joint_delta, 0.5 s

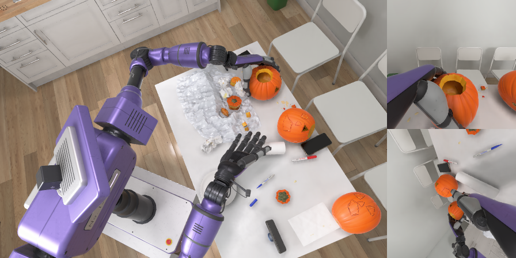R joints 75 -9 -77 83 61 -23 171, 616 543 317, -6 90 44, 21 44 -87, 52, tips 97 182 130, 47 251 170, 8 268 179, -31 254 170, -70 215 149. L joints -46 55 63 113 57 -54 69, 552 930 87, 50 -26 -83, -47 -88 -1, 168, tips 23 19 213, 37 -202 205, 6 -200 208, -23 -193 207, -48 -187 176. Torso joints 314. Camera 754 65 1489, -30 30 -91, 90 40 -17

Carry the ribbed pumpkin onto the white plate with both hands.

R497474478449531536468501t500500500r500500500 L486542497432726551238500t507474505i500521508m501513503r500501500l499495497 T499
